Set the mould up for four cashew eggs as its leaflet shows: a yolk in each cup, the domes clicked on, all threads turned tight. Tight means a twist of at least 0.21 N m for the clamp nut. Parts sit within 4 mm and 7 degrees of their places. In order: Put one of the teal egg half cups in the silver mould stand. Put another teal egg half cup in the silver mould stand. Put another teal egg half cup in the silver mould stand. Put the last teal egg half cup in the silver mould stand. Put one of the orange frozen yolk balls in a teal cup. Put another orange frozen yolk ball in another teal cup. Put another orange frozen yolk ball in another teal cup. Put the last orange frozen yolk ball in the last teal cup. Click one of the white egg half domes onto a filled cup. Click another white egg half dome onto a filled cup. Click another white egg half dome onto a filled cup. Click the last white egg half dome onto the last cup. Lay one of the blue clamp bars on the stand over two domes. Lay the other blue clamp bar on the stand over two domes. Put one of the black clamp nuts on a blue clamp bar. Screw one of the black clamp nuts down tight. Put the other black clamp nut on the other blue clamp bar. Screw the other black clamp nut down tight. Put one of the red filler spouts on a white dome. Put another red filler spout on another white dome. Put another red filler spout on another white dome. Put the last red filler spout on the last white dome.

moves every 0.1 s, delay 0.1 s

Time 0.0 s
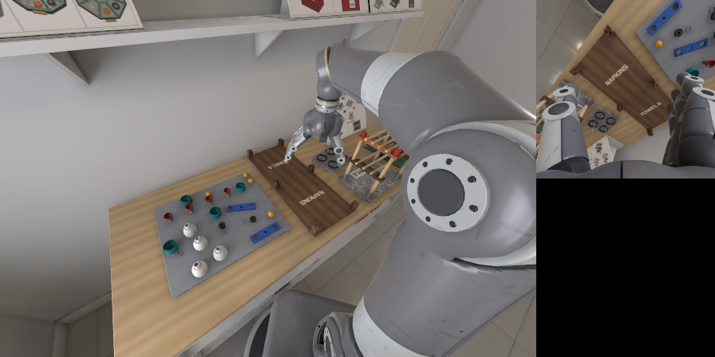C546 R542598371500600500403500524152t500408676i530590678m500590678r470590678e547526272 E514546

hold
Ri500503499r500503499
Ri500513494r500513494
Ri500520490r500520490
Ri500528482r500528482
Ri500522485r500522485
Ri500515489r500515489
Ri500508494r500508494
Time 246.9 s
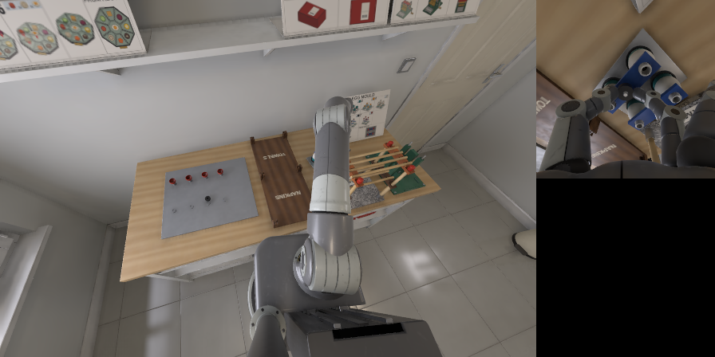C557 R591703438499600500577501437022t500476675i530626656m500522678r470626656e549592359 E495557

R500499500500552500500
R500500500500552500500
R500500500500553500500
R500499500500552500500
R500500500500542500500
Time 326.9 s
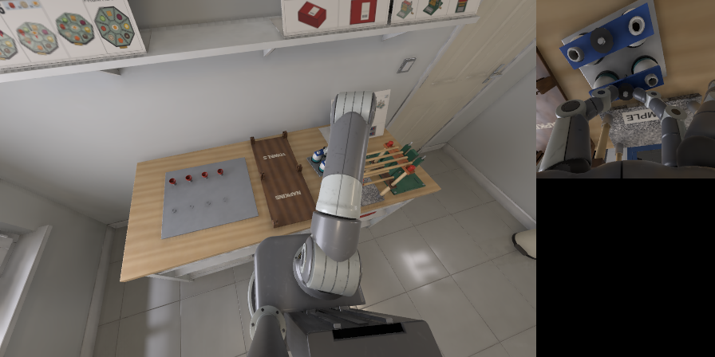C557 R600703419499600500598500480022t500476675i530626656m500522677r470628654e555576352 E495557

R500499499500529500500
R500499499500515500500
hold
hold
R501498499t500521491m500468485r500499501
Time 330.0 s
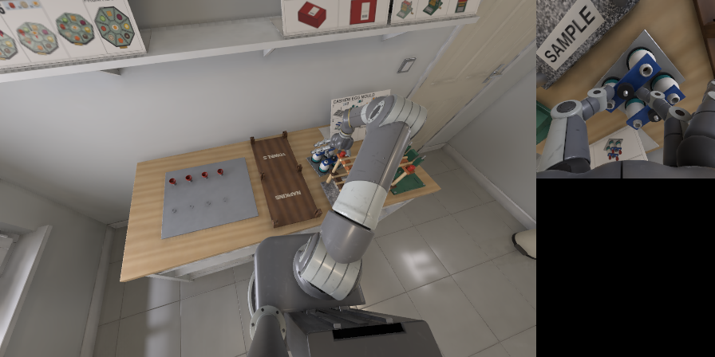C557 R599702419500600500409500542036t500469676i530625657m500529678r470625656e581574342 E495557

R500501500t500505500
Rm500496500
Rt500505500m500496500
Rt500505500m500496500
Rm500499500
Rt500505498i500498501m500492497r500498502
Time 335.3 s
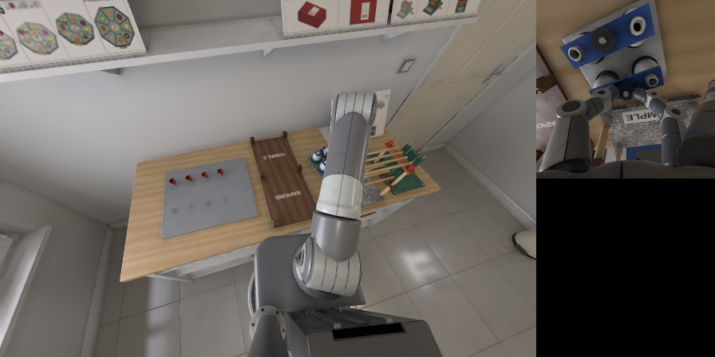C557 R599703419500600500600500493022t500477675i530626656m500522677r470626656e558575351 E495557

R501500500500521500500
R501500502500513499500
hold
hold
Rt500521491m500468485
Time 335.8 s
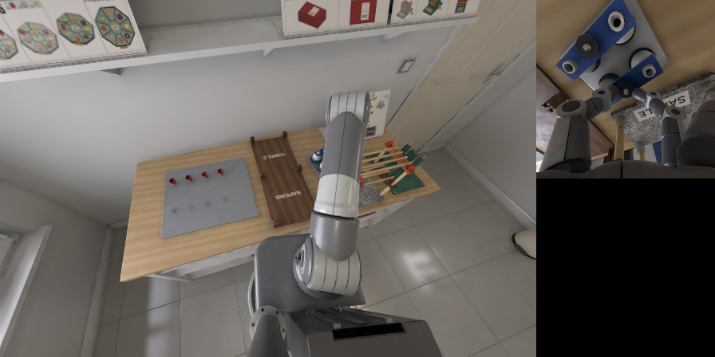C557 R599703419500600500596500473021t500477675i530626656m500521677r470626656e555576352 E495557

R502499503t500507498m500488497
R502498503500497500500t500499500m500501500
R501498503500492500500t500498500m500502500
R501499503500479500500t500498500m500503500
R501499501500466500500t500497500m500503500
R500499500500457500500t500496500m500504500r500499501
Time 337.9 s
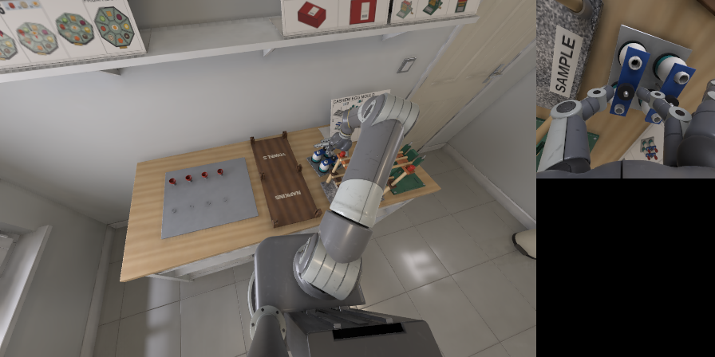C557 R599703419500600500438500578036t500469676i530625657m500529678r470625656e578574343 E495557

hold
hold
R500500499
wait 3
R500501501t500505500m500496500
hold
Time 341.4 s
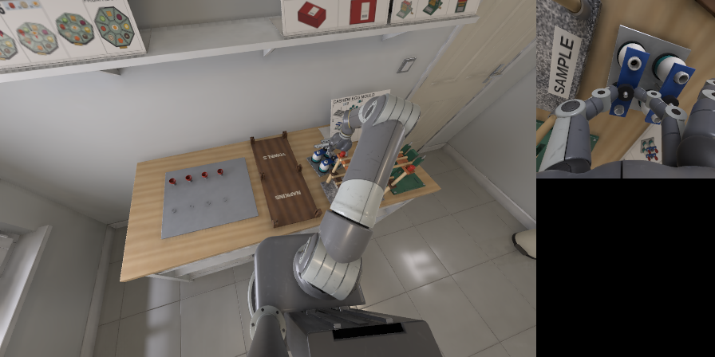C557 R599704419499600501438499579023t500476675i530623658m500522678r470626656e579574343 E495557

Rr500501499
Rr500505495
hold
Rr500504496
hold
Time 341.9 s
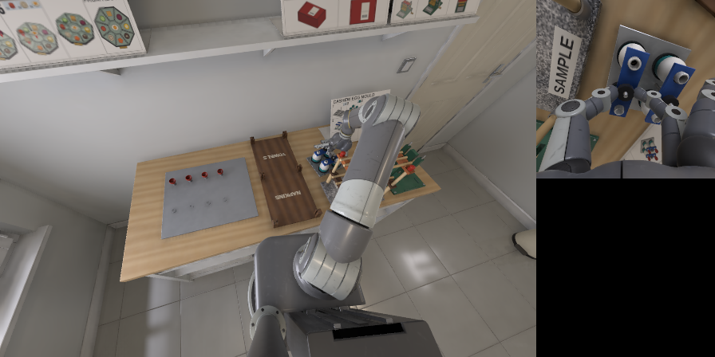C557 R599704419499600501438499579023t500476675i530623659m500522678r470624658e579574343 E495557

hold
hold
R500500500499501499500
R500500500499505499500
R500500500499510499500
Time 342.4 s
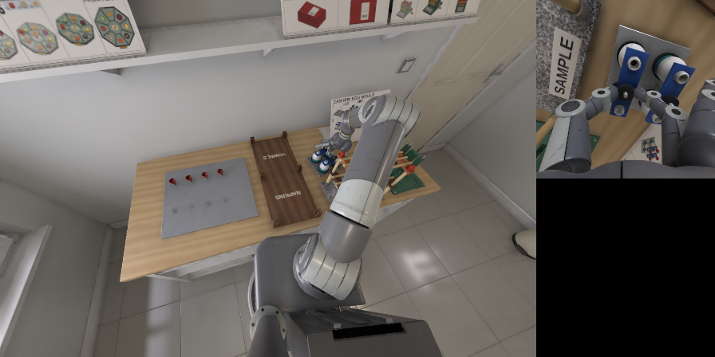C557 R599704419499600501441499581023t500476675i530623659m500522678r470624657e578574343 E495557

R500499500499512499500
R500499500499513499500t500527488
R500499500499513500500
R500499500500513500500
R500499500500510500500
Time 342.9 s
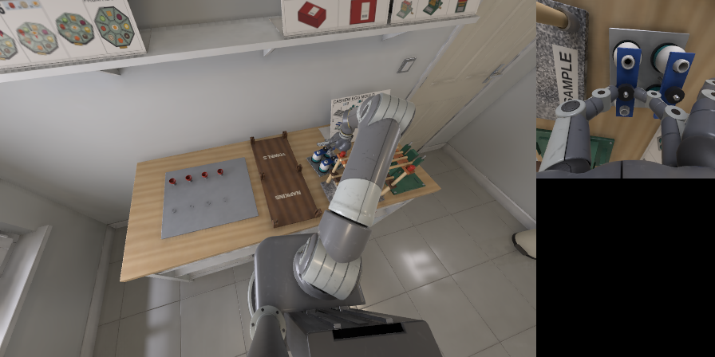C557 R600704419500600500462500592022t500476675i530623659m500522677r470624657e576574344 E495557

R498499500500507500500
R497499500500505500500
R497499499499505500500
R498500499499505500500
R498500500499505499500
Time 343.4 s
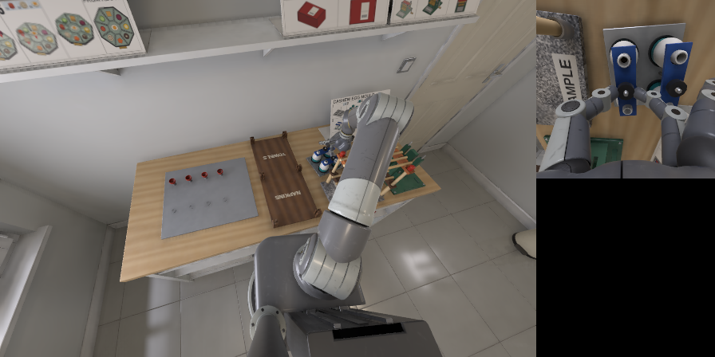C557 R600704419500600500470499595022t500476675i530623659m500522678r470624657e575574345 E495557

R499499500500499500500
hold
hold
hold
hold
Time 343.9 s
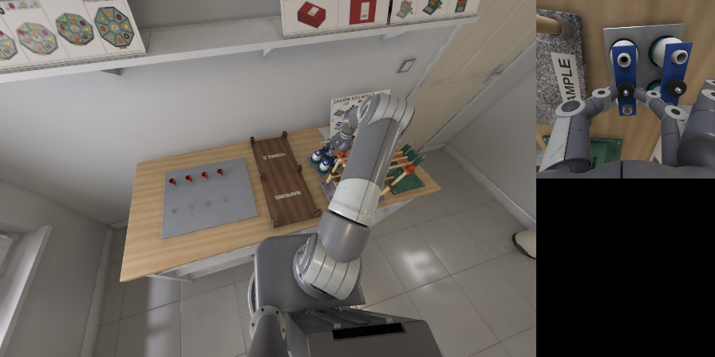C557 R600704419499600501468499595022t500476675i530623659m500522678r470624657e576574344 E495557

Rt500515494i500502498m500475490r500502498
R498498500t500501500i500501500m500497500r500501500
Rt500499500m500501500
R498496500t500497500m500503500
R498488499t500497499i500499501m500504499r500499501
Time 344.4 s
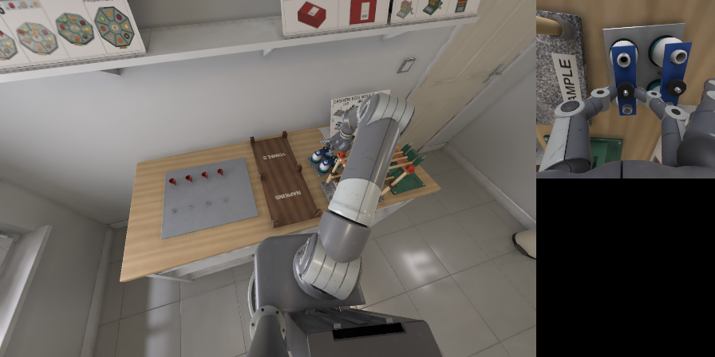C557 R600703419499600501469499595027t500474676i530622659m500524678r470624657e576574344 E495557

R496481499t500493500m500507500r500501500
R482480498i500501499m500507500
R466484497i500502498m500505500
R454491496499499500500
R449498495
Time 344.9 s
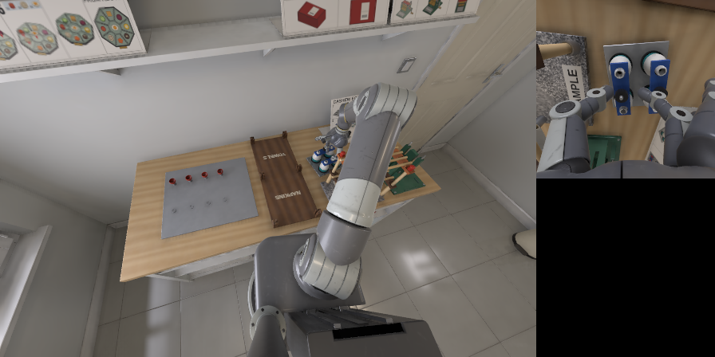C557 R586695418499600501469499595040t500467676i530623658m500531678r470623658e568565342 E495557

R447501495500499500500i500501499
R447501495500499500500
R446500495r500502498
R446501495499499500500
R446501496
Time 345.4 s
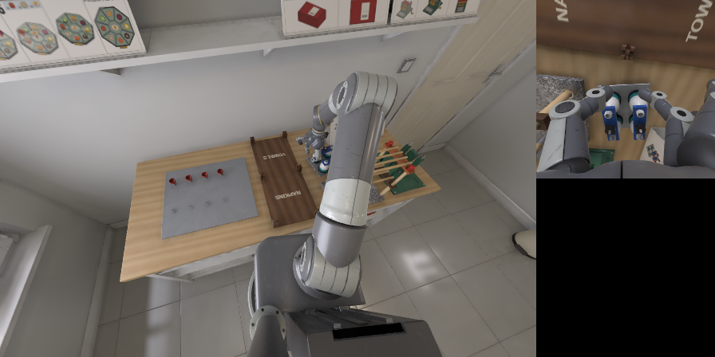C557 R556695415500600500467500594041t500467676i530624657m500532678r470623659e553559343 E495557

R447501495500499500500t500499500
R446501495500499500500
R446501495500499500500
R446501495500499500500
R447500495500499500500
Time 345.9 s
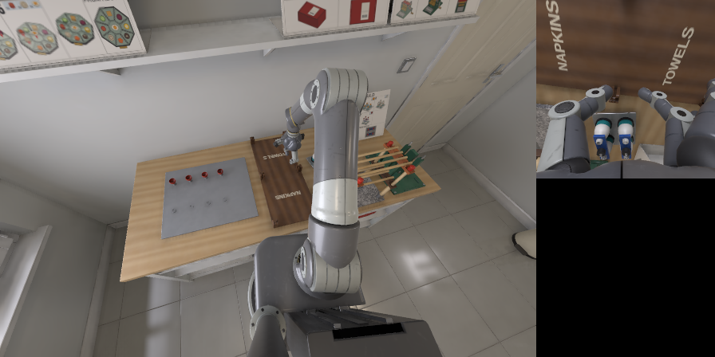C557 R527696413500600500466500594042t500466676i530624657m500532678r470623659e537558343 E495557

R447500495
R447501495500499500500
R446501495500498501500
R446501495
R447501495500499500500
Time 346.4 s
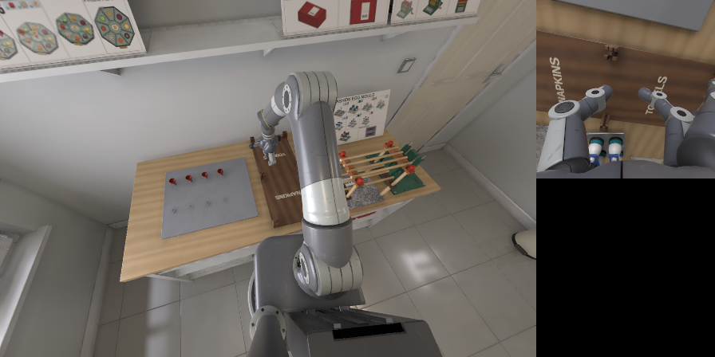C557 R497696410500600500464500593042t500466676i530624657m500532678r470623659e521559342 E495557

R447501495
R446501495500499500500
R447501495
R447501496500499500500
R447501495
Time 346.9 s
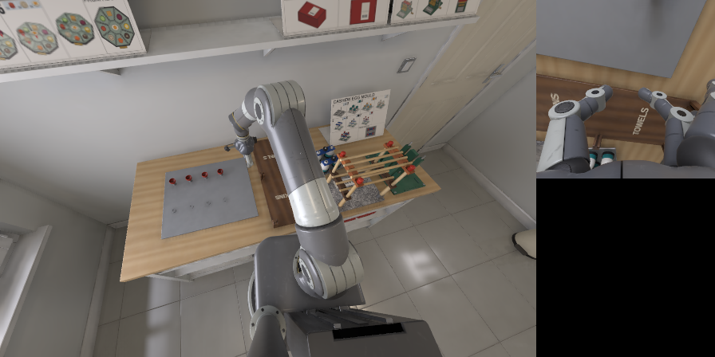C557 R467697408501600499463501593042t500466676i530624657m500532678r470623659e505566341 E495557

R446501495500498501500
R447501495
R448501495
R450501495500499500500
R460505496
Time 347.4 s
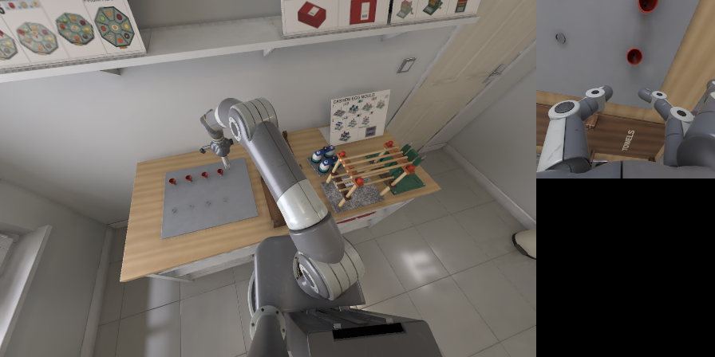C557 R437697405501600499460501592042t500466676i530624657m500532678r470623659e490577339 E495557

R473507498
R488505500
R497501500
hold
hold
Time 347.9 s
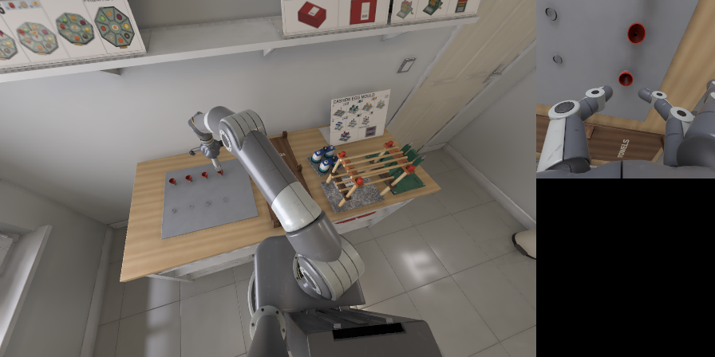C557 R430699404501600499460501592042t500466676i530624657m500532678r470623659e485582339 E495557

hold
hold
hold
R501500501
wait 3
R500506500501500500500t500498500m500502500
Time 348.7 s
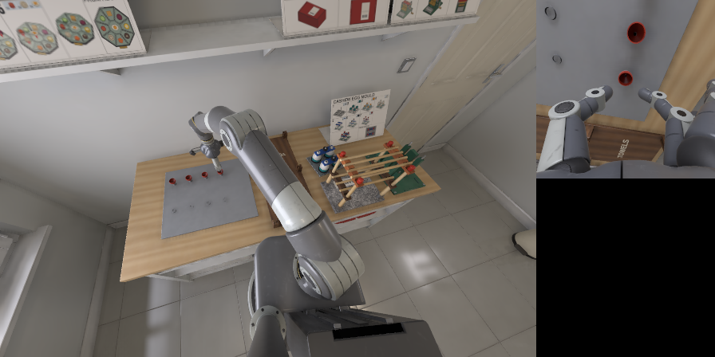C557 R430699404501600499460501592042t500466676i530624657m500532678r470623659e486582339 E495557

R500514500
R500520499
R500522500
R501522500501500501500
R501522500
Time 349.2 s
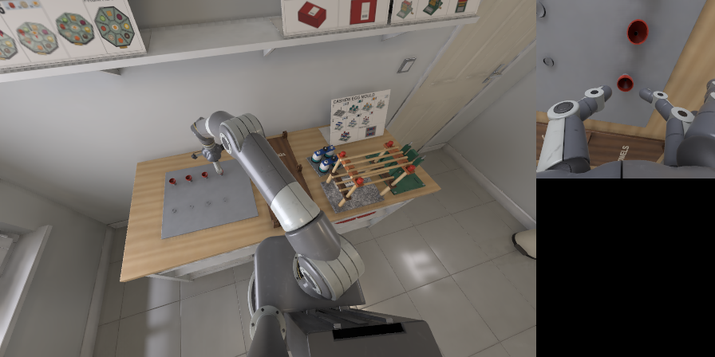C557 R430709404501600500460500592045t500465676i530624657m500534678r470623659e484588341 E495557

R500517500
R500513500
R500506500
hold
hold
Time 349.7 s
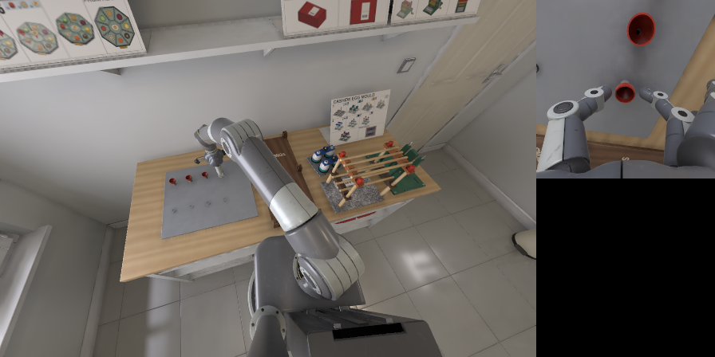C557 R430716404500600500460500592045t500465676i530624657m500534678r470623659e484591342 E495557

Rt500504500m500496500r500502498
Rm500495500
Rt500504500
Rt500504500m500495500
Rt500504500m500495500
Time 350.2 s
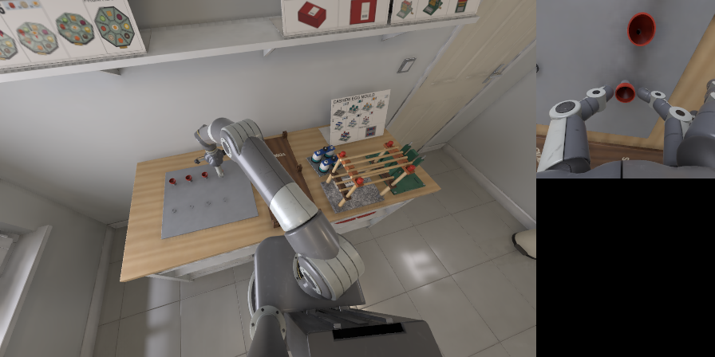C557 R430716404500600501460499592036t500469676i530624657m500529678r470622660e483591342 E495557

Rt500504500
Rt500504500m500495500
Rt500499500m500499500
Rt500503499i500499502m500494498r500502498
Rt500506498i500495505m500489496r500498501
R500499500t500510497i500493506m500486495r500494505
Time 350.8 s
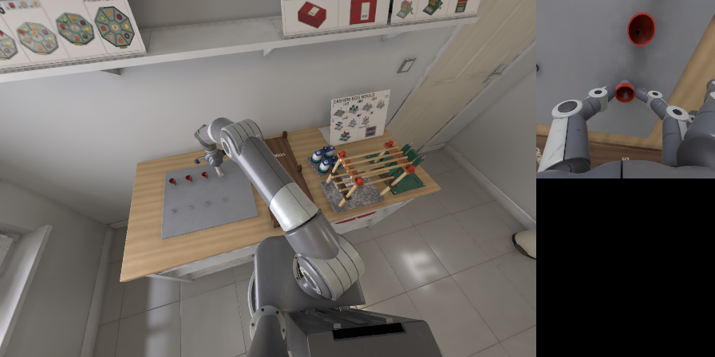C557 R430716404500600501460499592029t500471675i530624658m500524677r470620661e484591342 E495557

R500491500i500493506r500492506
R501481500i500492506r500494505
R505470501i500492506m500487496r500495503
R512465503i500492506r500498501
R526468506i500492505r500498501
